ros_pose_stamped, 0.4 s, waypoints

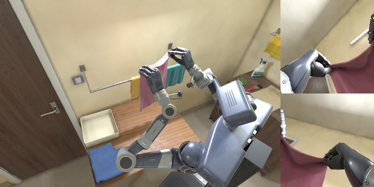R 471 -72 1650, 98 17 -3, 3 0 100, 0, tips 16 41 125, 22 55 127, 2 49 126, -13 47 122, -27 49 110. L 471 122 1649, 98 -18 -3, -3 0 -100, 0, tips 15 -39 125, 21 -53 126, 3 -51 128, -12 -47 122, -28 -49 109. Base. Camera 14 606 2159, 50 -48 -72, -70 -72 0
right_pose: {position: {x: 0.4714, y: -0.0720, z: 1.6498}, orientation: {x: 0.463, y: 0.548, z: 0.533, w: 0.447}}
right_gripper: {position: 0.0000}
right_thumb: {thumb_x: 0.0155, thumb_y: 0.0412, thumb_z: 0.1254}
right_index: {index_x: 0.0218, index_y: 0.0548, index_z: 0.1267}
right_middle: {middle_x: 0.0016, middle_y: 0.0491, middle_z: 0.1261}
right_ring: {ring_x: -0.0127, ring_y: 0.0471, ring_z: 0.1217}
right_little: {little_x: -0.0273, little_y: 0.0488, little_z: 0.1096}
left_pose: {position: {x: 0.4715, y: 0.1216, z: 1.6493}, orientation: {x: -0.461, y: 0.549, z: -0.536, w: 0.446}}
left_gripper: {position: 0.0000}
left_thumb: {thumb_x: 0.0148, thumb_y: -0.0387, thumb_z: 0.1254}
left_index: {index_x: 0.0213, index_y: -0.0535, index_z: 0.1265}
left_middle: {middle_x: 0.0031, middle_y: -0.0508, middle_z: 0.1276}
left_ring: {ring_x: -0.0125, ring_y: -0.0466, ring_z: 0.1219}
left_little: {little_x: -0.0275, little_y: -0.0492, little_z: 0.1093}
base: {forward: 0.0000, left: 0.0000, turn_left: 0.000}

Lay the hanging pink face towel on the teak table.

right_pose: {position: {x: 0.4703, y: -0.0726, z: 1.5530}, orientation: {x: 0.464, y: 0.548, z: 0.534, w: 0.447}}
right_thumb: {thumb_x: 0.0207, thumb_y: 0.0810, thumb_z: 0.1026}
right_index: {index_x: 0.0188, index_y: 0.0295, index_z: 0.1147}
right_middle: {middle_x: 0.0056, middle_y: 0.0369, middle_z: 0.1189}
right_ring: {ring_x: -0.0127, ring_y: 0.0479, ring_z: 0.1217}
right_little: {little_x: -0.0271, little_y: 0.0492, little_z: 0.1096}
left_pose: {position: {x: 0.4703, y: 0.1209, z: 1.5533}, orientation: {x: -0.461, y: 0.549, z: -0.537, w: 0.445}}
left_thumb: {thumb_x: 0.0205, thumb_y: -0.0800, thumb_z: 0.1028}
left_index: {index_x: 0.0190, index_y: -0.0294, index_z: 0.1153}
left_middle: {middle_x: 0.0053, middle_y: -0.0358, middle_z: 0.1191}
left_ring: {ring_x: -0.0125, ring_y: -0.0465, ring_z: 0.1219}
left_little: {little_x: -0.0274, little_y: -0.0491, little_z: 0.1093}
base: {forward: 0.0001, left: 0.0000, turn_left: 0.000}
